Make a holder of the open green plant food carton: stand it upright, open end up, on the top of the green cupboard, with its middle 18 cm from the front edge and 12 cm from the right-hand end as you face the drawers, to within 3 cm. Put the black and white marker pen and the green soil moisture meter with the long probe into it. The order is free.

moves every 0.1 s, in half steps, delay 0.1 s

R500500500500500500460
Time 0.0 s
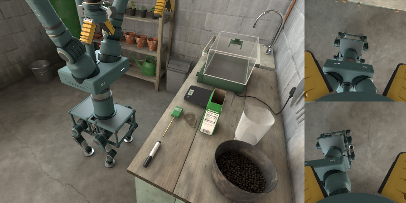C540 R456559403500600500455500411087e381512442 L518549461500600500455500411087e474516532

R511504501500496500460
R527510500499490497460
R550520497497480496500
R571530496496472494460
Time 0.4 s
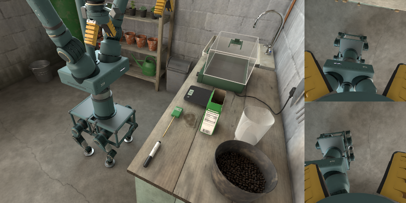C540 R460560403501600500459500409071e383512442 L518549461500600500455500411087e474516532

R590538497496464494500
R601540498495460493500
R606542496493458492500
R605542495493458492500
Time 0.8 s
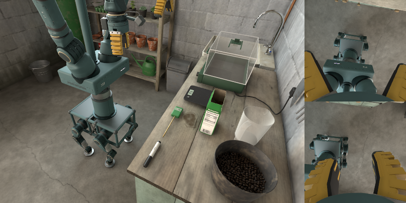C540 R476567403505600498480499402048e395513436 L518549461500600500455500411087e474516532

R605542495492458494500
R606542498490458493500
R606544498490458493500
R606544496490458493500
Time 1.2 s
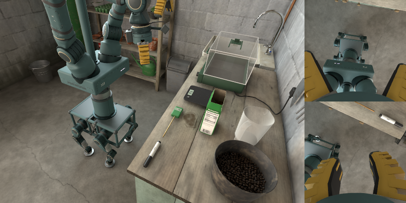C540 R497575402510599495509494401042e412517430 L518549461500600500455500411087e474516532

R605542495490458493500
R606542496489458495500
R606542496487458494500
R606542496487458494500
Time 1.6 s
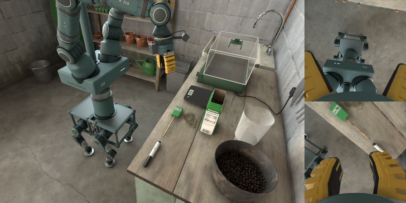C540 R522585401516598492541485410042e430525426 L518549461500600500455500411087e474516532

R605542495487458496500
R606542496487458496500
R608544497485458495500
R605542495485460495500
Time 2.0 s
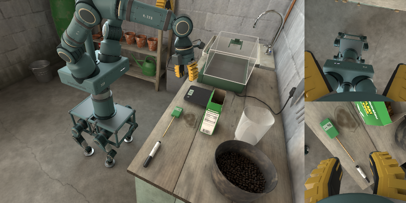C540 R541593401521597489563478426042e448537424 L518549461500600500455500411087e474516532

R597538496485462495500
R589534496487466496500
R571528496490474497500
R551520496492482498500
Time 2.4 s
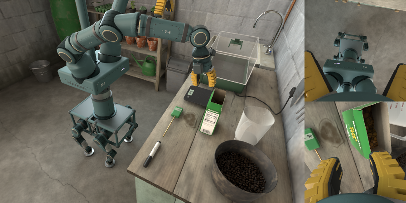C540 R563602400527595486581469450042e466554427 L518549461500600500455500411087e474516532

R528510498494490499500
hold
hold
hold
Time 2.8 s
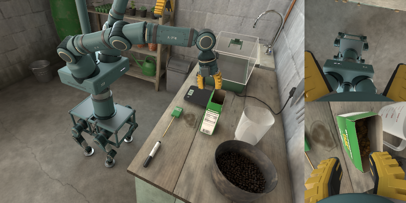C540 R568604400528595485584468456042e473565431 L518549461500600500455500411087e474516532

R501502498
R505516498
R508534497
R511552496
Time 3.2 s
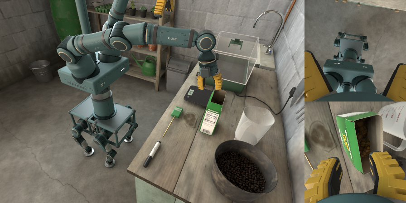C540 R568605400528595485584468456042e473565431 L518549461500600500455500411087e474516532

R512560494499500497500
R511558496
R509548495
R505538498
